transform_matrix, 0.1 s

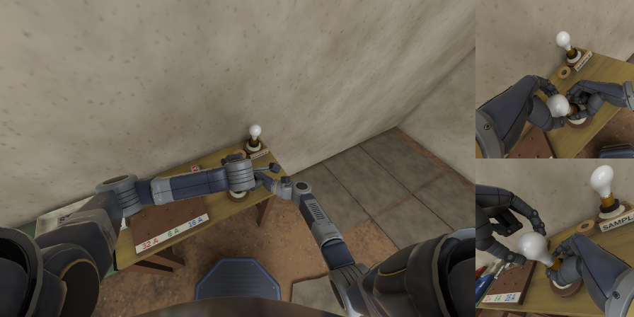R 436 -5 69, -24 92 -30, 97 25 0, 14, tips 17 27 124, 18 67 125, 6 45 63, -10 43 56, -22 41 50. L 436 -1 142, 0 1 -100, -99 -15 0, 49, tips 15 -14 124, 24 -77 125, 6 -78 125, -10 -40 64, -21 -39 58. Base. Head 0 55. Camera 102 0 737, 57 0 -82, 0 -100 0
right matrix: -0.074 0.968 -0.239 0.436 0.294 0.250 0.923 -0.005 0.953 -0.002 -0.303 0.069; gripper: 0.014; thumb: 0.017 0.027 0.124; index: 0.018 0.067 0.125; middle: 0.006 0.045 0.063; ring: -0.010 0.043 0.056; little: -0.022 0.041 0.050
left matrix: 0.154 -0.988 0.000 0.436 -0.988 -0.154 0.005 -0.001 -0.005 -0.001 -1.000 0.142; gripper: 0.049; thumb: 0.015 -0.014 0.124; index: 0.024 -0.077 0.125; middle: 0.006 -0.078 0.125; ring: -0.010 -0.040 0.064; little: -0.021 -0.039 0.058
base: 0.000 0.000 0.000
head: 0.000 0.969

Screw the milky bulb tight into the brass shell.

right matrix: -0.074 0.968 -0.241 0.436 0.303 0.252 0.919 -0.006 0.950 -0.005 -0.312 0.063; gripper: 0.000; thumb: 0.016 0.065 0.107; index: 0.022 0.029 0.106; ring: -0.010 0.043 0.055; little: -0.021 0.041 0.051
left matrix: -0.260 -0.966 -0.003 0.437 -0.966 0.260 0.006 -0.002 -0.005 0.004 -1.000 0.141; gripper: 0.033; thumb: 0.016 -0.032 0.121; index: 0.023 -0.068 0.124; middle: 0.006 -0.069 0.124; ring: -0.010 -0.040 0.061; little: -0.020 -0.039 0.056
head: 0.002 0.967
